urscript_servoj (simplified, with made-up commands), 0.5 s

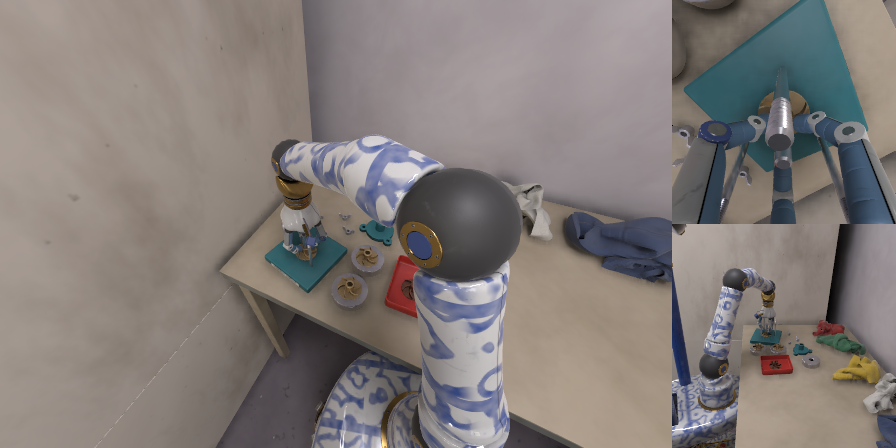R joints -32 19 13 95 -5 66 -43, 402 303 48, 1 0 -100, 3 100 1, 14, tips 0 -19 146, 15 10 145, -8 2 144. Torso joints 349. Base. Camera 19 163 553, 67 10 -73, 15 -99 0
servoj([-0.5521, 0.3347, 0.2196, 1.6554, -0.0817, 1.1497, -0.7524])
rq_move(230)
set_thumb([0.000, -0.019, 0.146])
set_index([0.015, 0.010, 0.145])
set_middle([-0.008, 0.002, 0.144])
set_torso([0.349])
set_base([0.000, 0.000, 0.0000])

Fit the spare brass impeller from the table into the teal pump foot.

servoj([-0.5497, 0.3205, 0.2215, 1.6305, -0.0766, 1.1881, -0.7542])
rq_move(199)
set_thumb([0.000, -0.029, 0.146])
set_index([0.025, 0.014, 0.145])
set_middle([-0.020, 0.010, 0.145])
set_base([0.000, 0.000, 0.0001])
